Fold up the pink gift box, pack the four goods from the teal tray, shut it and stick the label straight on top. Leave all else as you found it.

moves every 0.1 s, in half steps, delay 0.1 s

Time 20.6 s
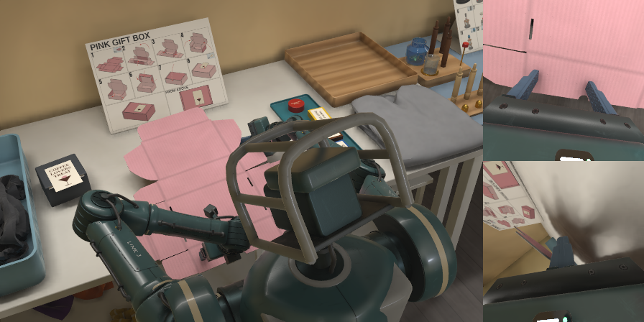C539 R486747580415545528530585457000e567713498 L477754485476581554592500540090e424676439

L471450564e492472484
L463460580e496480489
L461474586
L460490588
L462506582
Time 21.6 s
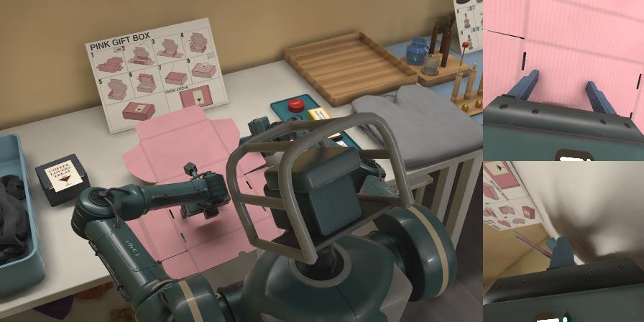C539 R486747580415545529530585457000e567713498 L464751515477581554592500540090e425679440

L499540502
L501534498
L501538498
hold
hold
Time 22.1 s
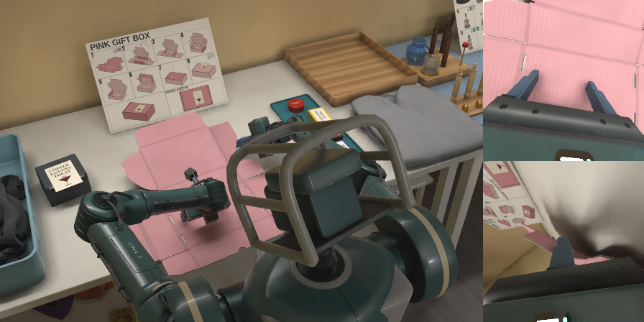C539 R486746579415545529530585457000e567713498 L464753516475579556591500541090e425681441

R501500498494500505500 L502532494
R506494492487498510500 L506524489
R509490485482496514500 L510520480
R510484480478494519500 L516518469
R510480477476494522500 L519520462e500498500
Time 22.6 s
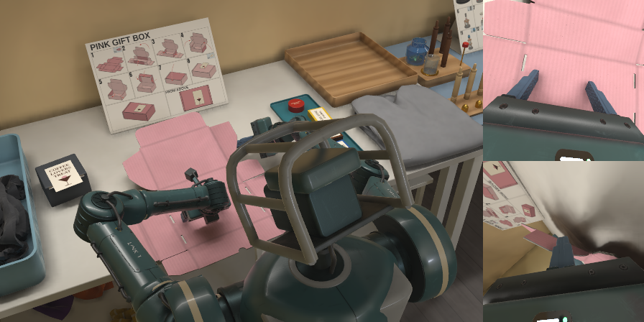C539 R488745577412540523524582449000e571715498 L465753515476579556592500540090e424680440

R509476479476494522500 L519522462
R507462478479490524500 L516528469
R509448479485486526500 L510534480
R510444477494482524500 L505536486
R510446475504480521500
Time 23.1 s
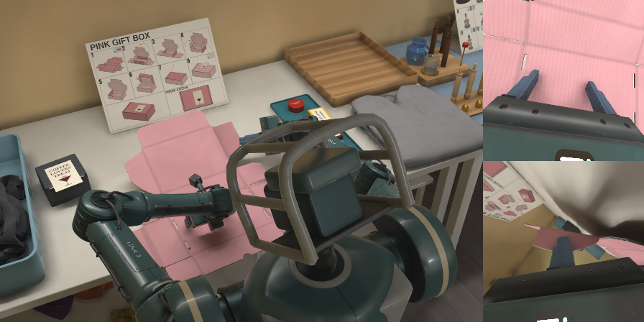C539 R490735571403523509512576436000e573715498 L467753510475578557591500541090e424680440

R514452473513480520500
R516460469517478518500
R517468465520474513500
R519472462523472510500
R521476460522474507500
